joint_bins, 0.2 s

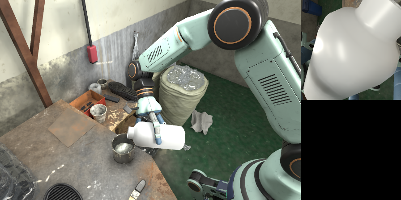R joints 3 33 97 30 87 24, 343 105 105, -62 52 -59, 42 -41 -81, 74, tips 0 -57 146, 27 22 145, -33 28 146. Torso joints 152. Camera 216 416 610, 33 -64 -69, -84 -53 9

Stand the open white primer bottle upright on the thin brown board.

133 117 139 139 118 101 107 128 128 128 128 128 128 128 128 128 128
